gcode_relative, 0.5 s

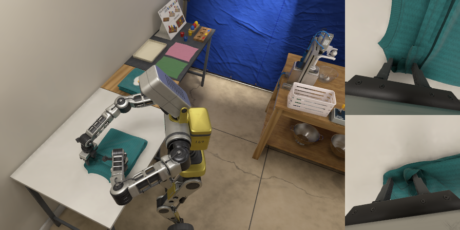R 559 -31 26, 6 -4 -100, -47 -88 1, 51. L 370 75 27, 4 -3 -100, -48 -88 0, 50. Base. Camera 174 878 1385, -8 -68 -73, -100 7 4

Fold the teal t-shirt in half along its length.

T1 G91 G1 X4.4 Y9.8 Z0.3 A0.0 B0.0 C0.0 S51.2
T2 G91 G1 X5.1 Y9.0 Z0.5 A0.0 B0.0 C0.0 S50.2
